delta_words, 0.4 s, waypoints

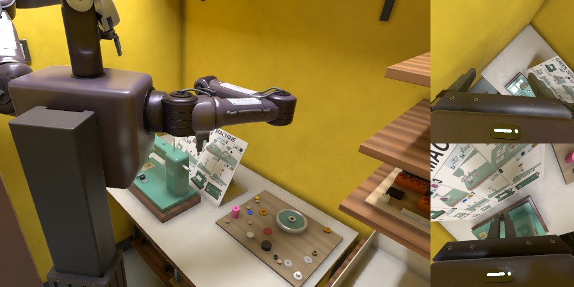R -35 587 1025, -5 98 21, 24 22 -95, 9. L -455 269 1257, 5 92 39, 99 0 -11, 110. Base. Camera 822, 3 48 88, 100 -6 0

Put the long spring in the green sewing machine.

R left 126 up 49 away 69 tipaway 2 ccw 16 tipleft 1 close 8 L left 1 B500500500
